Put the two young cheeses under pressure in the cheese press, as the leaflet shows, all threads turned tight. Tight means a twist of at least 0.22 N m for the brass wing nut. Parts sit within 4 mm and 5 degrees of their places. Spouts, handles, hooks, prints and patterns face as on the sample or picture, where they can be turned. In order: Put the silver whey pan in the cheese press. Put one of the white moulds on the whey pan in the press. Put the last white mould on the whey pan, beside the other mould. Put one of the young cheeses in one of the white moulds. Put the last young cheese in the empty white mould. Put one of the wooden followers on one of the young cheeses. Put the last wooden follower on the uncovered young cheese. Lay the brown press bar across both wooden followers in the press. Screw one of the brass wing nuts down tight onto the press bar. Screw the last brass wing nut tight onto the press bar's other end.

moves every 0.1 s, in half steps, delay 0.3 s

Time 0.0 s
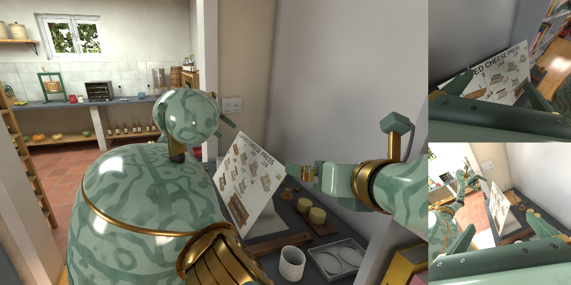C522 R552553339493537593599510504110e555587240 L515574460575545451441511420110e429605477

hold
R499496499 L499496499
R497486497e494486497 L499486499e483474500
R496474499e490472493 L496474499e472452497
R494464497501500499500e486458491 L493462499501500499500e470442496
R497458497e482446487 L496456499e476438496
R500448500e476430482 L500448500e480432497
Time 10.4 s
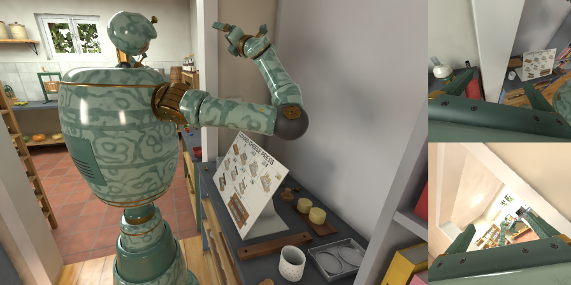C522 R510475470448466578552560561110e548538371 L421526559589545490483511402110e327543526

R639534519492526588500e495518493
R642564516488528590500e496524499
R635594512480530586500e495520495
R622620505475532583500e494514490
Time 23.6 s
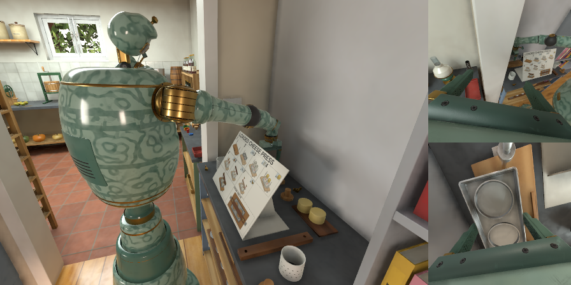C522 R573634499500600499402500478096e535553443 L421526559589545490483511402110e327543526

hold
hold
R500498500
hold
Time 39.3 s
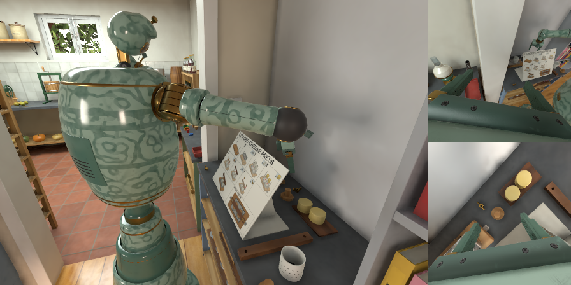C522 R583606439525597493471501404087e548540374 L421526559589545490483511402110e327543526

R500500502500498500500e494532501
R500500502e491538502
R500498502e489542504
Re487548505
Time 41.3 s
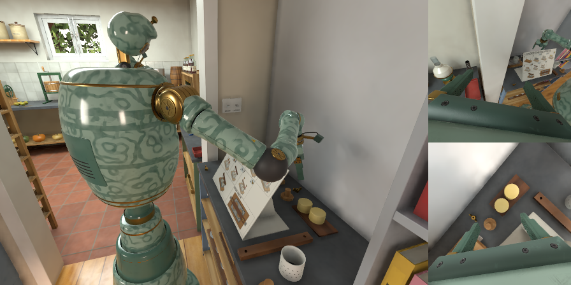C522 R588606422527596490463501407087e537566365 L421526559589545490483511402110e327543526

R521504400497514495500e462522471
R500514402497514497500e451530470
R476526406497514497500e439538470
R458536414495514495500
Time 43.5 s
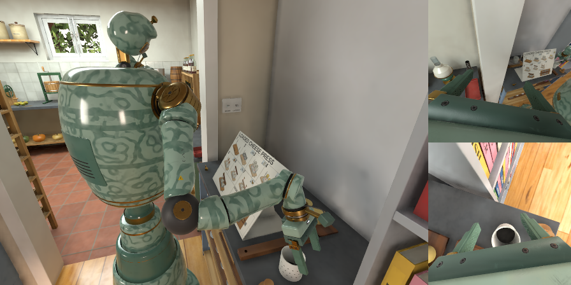C522 R567629345530590470430500429087e481582339 L421526559589545490483511402110e327543526

R478526517
R492536506500500500497
R500534500
R500528500500500500497
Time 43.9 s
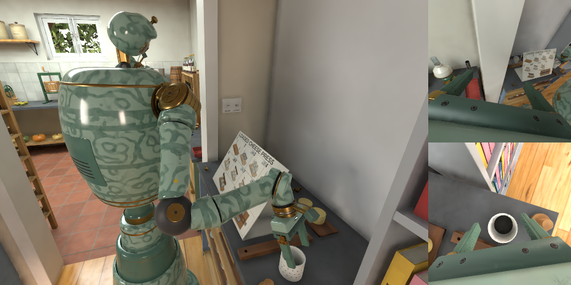C522 R560631351530590470430500429087e476585341 L421526559589545490483511402110e327543526

R500516500
R500506500500500500497
hold
R500500500500500500497
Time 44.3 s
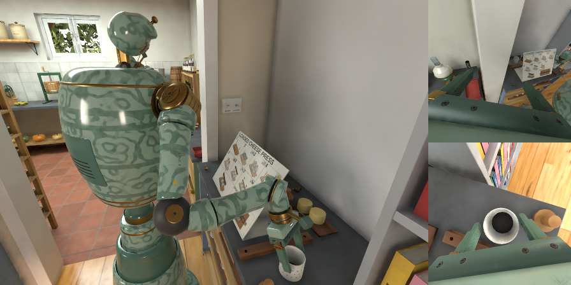C522 R559638352530590470430500429081e475586343 L421526559589545490483511402110e327543526

hold
R500500498500500500497
hold
R500498500500500500497
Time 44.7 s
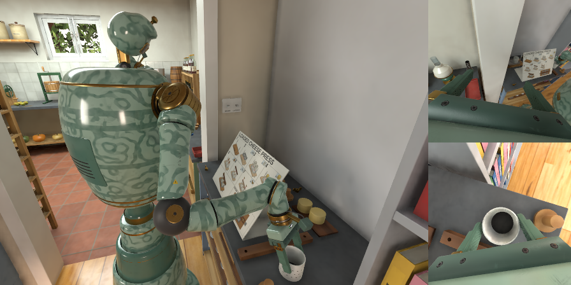C522 R559639352530590470430500429075e475586343 L421526559589545490483511402110e327543526

hold
R500500500500500500497
hold
R500500500500500500497
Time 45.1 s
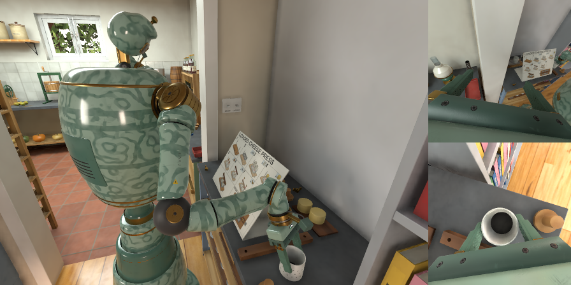C522 R559639352530590470430500429069e475586343 L421526559589545490483511402110e327543526

hold
R500500500500500500497
R498500500500500500497
hold
R500500498500500500497
hold
R500494500
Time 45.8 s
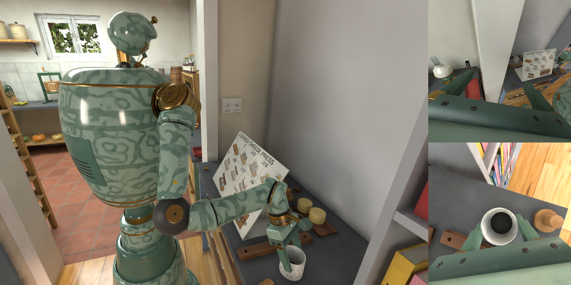C522 R559639352530590470430500429067e475586343 L421526559589545490483511402110e327543526

R500480500
R504464501500498500500
R513454505500492500500
R530446513500486500500e531488491
R556444525500478502500e555488494
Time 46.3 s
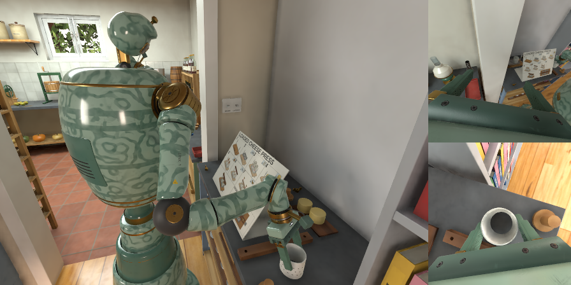C522 R559636352531590470430500429067e475586342 L421526559589545490483511402110e327543526

R576446536500470502500
R582450545500466500500
R578454555500464498500
R572458562500462498500
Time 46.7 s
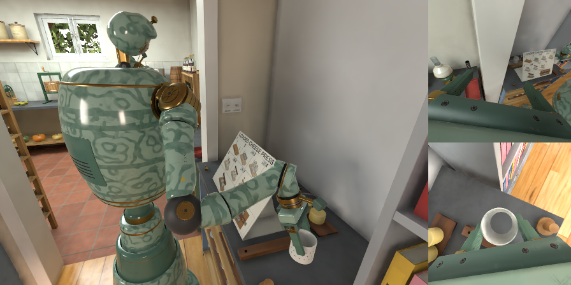C522 R568624356534591475440500420067e482583340 L421526559589545490483511402110e327543526

R563462566500462500500e569480514
R553464572500462498500e562482518
R542466575498464498500e551484518
R529468580498464498500e547482517
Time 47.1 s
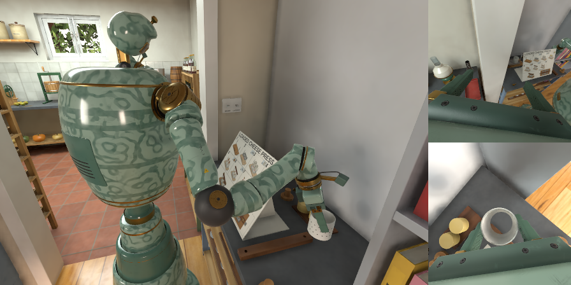C522 R585614369540590485465500406067e500577341 L421526559589545490483511402110e327543526

R519472586501464496500
R510472592501462496500
R502472597501462496500
R495474601501464496500
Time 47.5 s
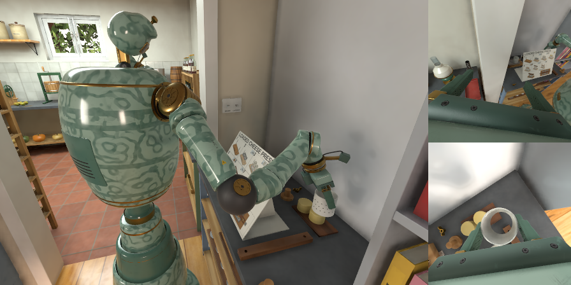C522 R594607386544590496493499400067e513573345 L421526559589545490483511402110e327543526

R489474604500464498500
R484476605502464498500
R482478607502466498500e546470533
R480478606502468498500
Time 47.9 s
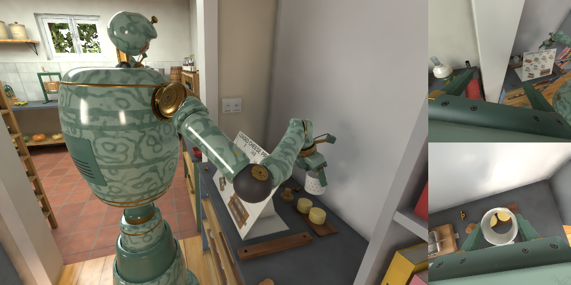C522 R594602409546588508521498402067e523568349 L421526559589545490483511402110e327543526

R478480606502470498500
R478482604502474500500e550456548
R482484598502476500500e540488560
R485484601502476502500e525530578
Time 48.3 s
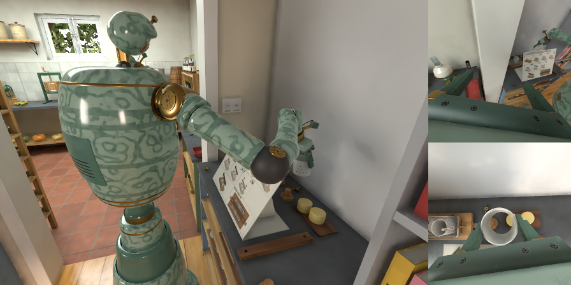C522 R590597433543588520546498411067e534560356 L421526559589545490483511402110e327543526

R483484609502476502500
R484484613502478502500
R487486612500480502500
R489490610500482502500
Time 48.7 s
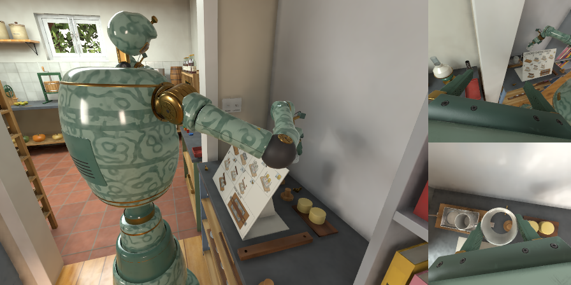C522 R586593455538588528562498421067e542557370 L421526559589545490483511402110e327543526

R490494608499482504500
R490500608497482503500
R488510606497484503500
R483526601499482504500
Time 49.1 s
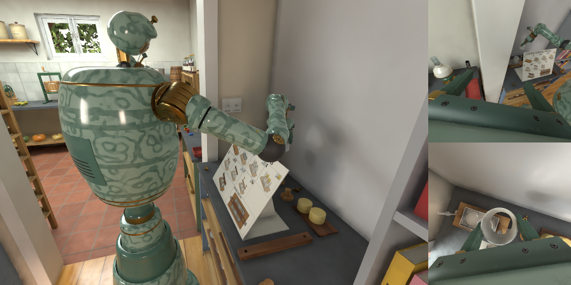C522 R584591480531589532573499431067e544565394 L421526559589545490483511402110e327543526

R478542589499480504500
R472560568500478502500
R470564542500478500500
R477554521502484500500
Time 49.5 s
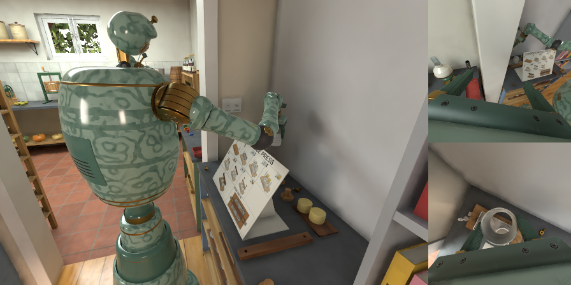C522 R580595503523591534582500443067e542566418 L421526559589545490483511402110e327543526

R484536509502490500500
R491516502
R498504500
hold
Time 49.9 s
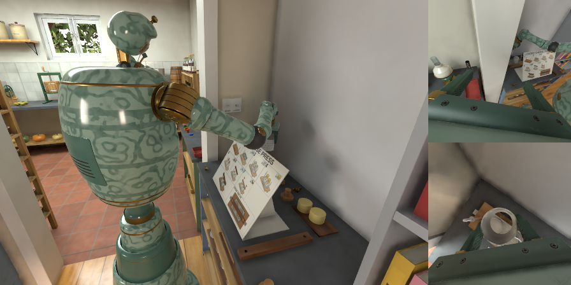C522 R575607512518591536589500455067e537569426 L421526559589545490483511402110e327543526

hold
hold
hold
R498498498
hold
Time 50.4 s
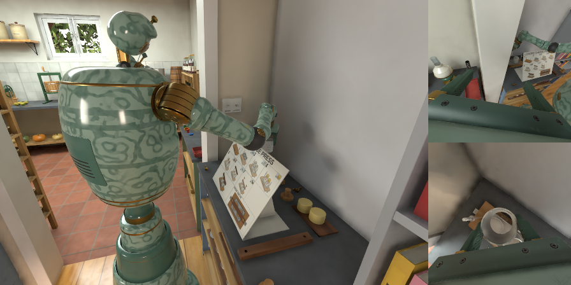C522 R575608512518591537590500456067e537570426 L421526559589545490483511402110e327543526

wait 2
R500498500e508494494
Re522476486
R500498498e528462484
Re526458483
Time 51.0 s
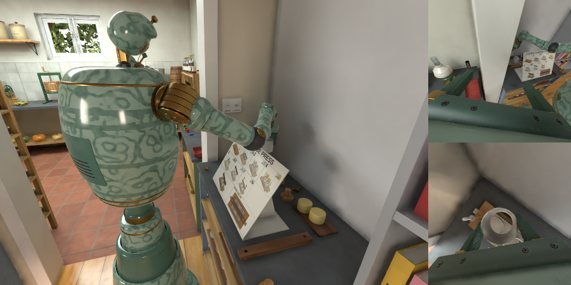C522 R574608512518591537590500456067e537570425 L421526559589545490483511402110e327543526

R501500496e524458487
Re521456490
Re518456494
R500498498e515456495
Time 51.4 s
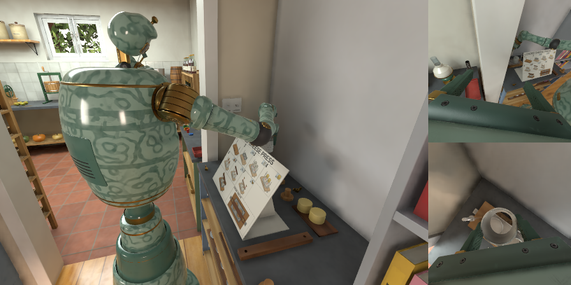C522 R574608512518591537590500456067e542563423 L421526559589545490483511402110e327543526

Re513458497
R500498498e511458498
R500498498500500500500e510456502
R500498498e507456506
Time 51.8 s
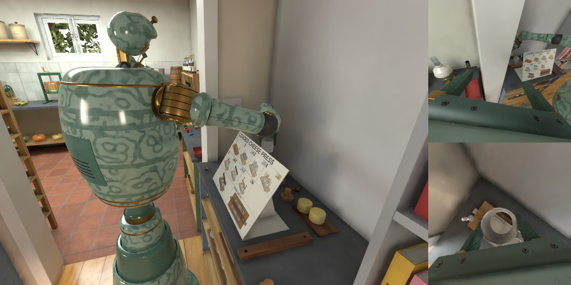C522 R574608512518591537590500456067e546553421 L421526559589545490483511402110e327543526

Re505458507
R500498498e502458509
Re501466513
R500498498
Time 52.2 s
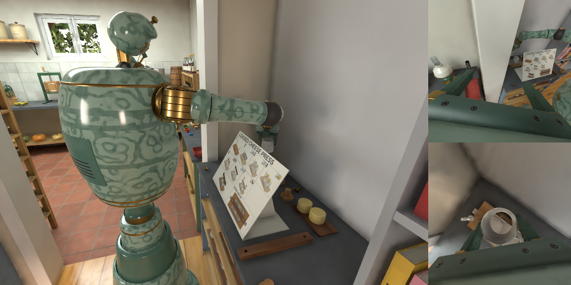C522 R574608512518591537590500456067e548544422 L421526559589545490483511402110e327543526

hold
hold
hold
R496510501500498500500
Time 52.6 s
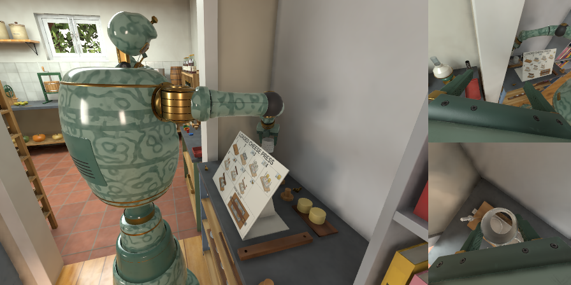C522 R574608512518591537590500456067e548537423 L421526559589545490483511402110e327543526

R491524504500496500500
R483540502502490498500
R478550499502484498500
R475554494502482500500e497522497
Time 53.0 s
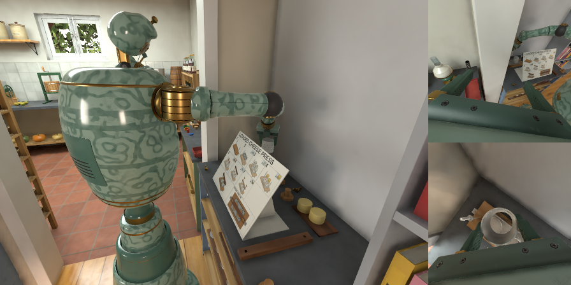C522 R574609512517591537590500457067e548537424 L421526559589545490483511402110e327543526

R475548492502482500500
R481534492502486498500
R490520491500490500500
hold
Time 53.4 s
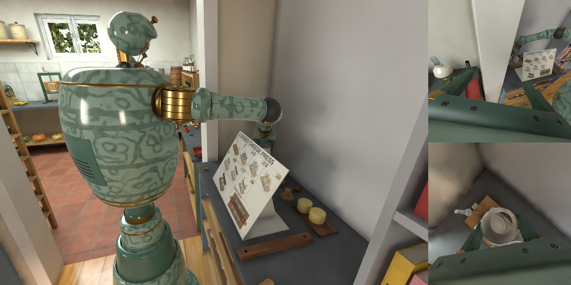C522 R570620512514591540594500466067e548543424 L421526559589545490483511402110e327543526

R498500498500498500500
hold
hold
hold
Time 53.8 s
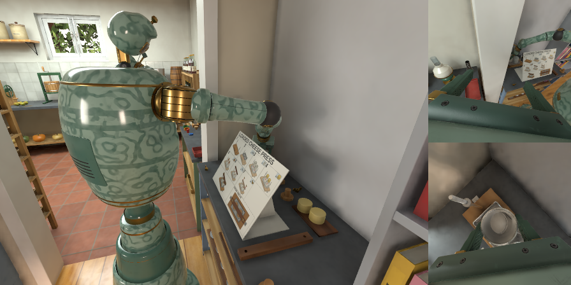C522 R567625510511591541597500474067e547545423 L421526559589545490483511402110e327543526

R489500504
R478500507502500500500
R476502507502500498500
R481506504
R487514501
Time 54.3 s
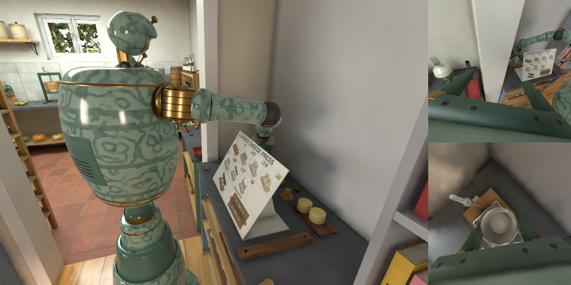C522 R566625511511590541597500474067e547545423 L421526559589545490483511402110e327543526

R496522499
R500522498
R500520500
R500514498
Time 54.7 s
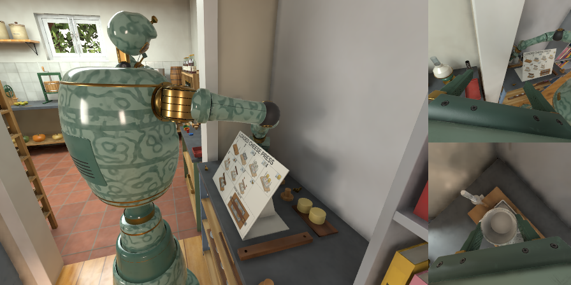C522 R562627512511590542597500474067e547546424 L421526559589545490483511402110e327543526

R500506498
R500502498
hold
hold
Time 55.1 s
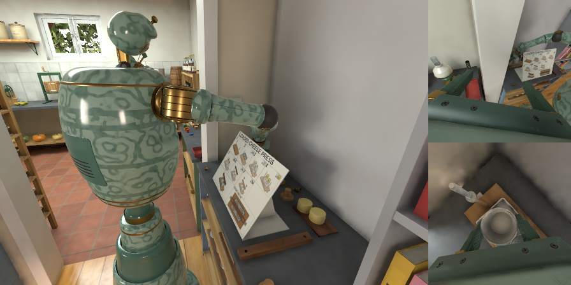C522 R562632512511590542597500474067e546549425 L421526559589545490483511402110e327543526

R500500498500500500511
hold
hold
hold
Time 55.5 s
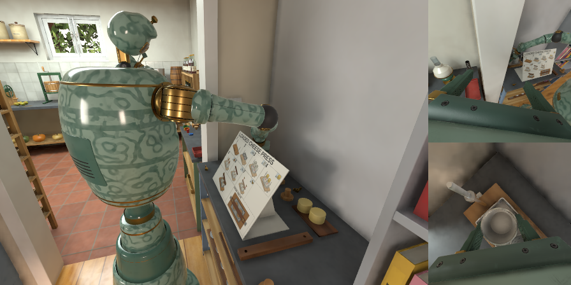C522 R562632512511590542597500474068e546549425 L421526559589545490483511402110e327543526

R498490500
R498476500
R502464498500504500496
R505456495500510500500
R511458488500518500500
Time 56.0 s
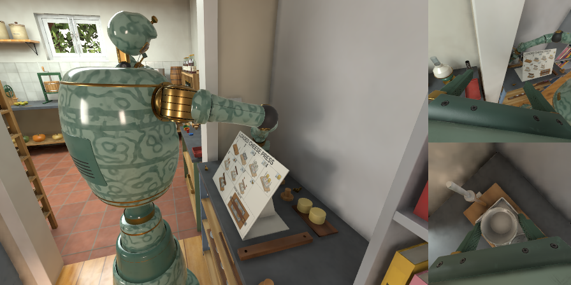C522 R562631512511590542597500474078e546548424 L421526559589545490483511402110e327543526

R516466483500528500500e509470490
R522474476500536500500
R529480470500538500500
R535486463500536500500
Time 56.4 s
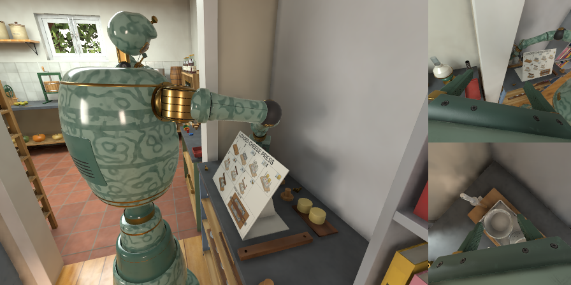C522 R563623510515590541594500467074e548544421 L421526559589545490483511402110e327543526

R539492456498536500500
R539496454498536500500
R541498454500536500500
R539498456500538500500
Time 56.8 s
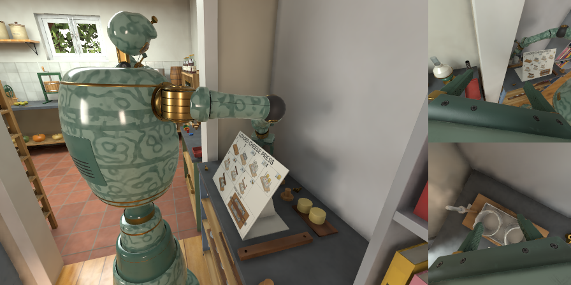C522 R570618504525590536582500442074e550539418 L421526559589545490483511402110e327543526

R537498455500538500500
R535500455500536500500
R533502454498536500500
R530504451498536500500
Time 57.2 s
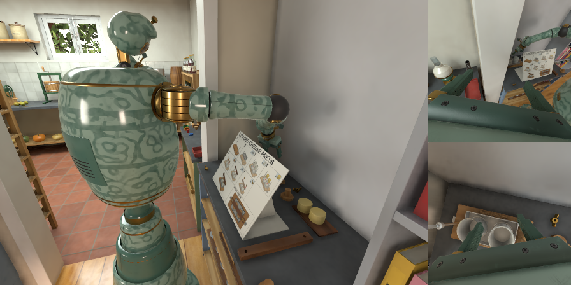C522 R579618494533590527562500422074e551538413 L421526559589545490483511402110e327543526

R524504450500536500500e503492488
R520506449500536500500
R518506449500536500500
R512510447500536500500
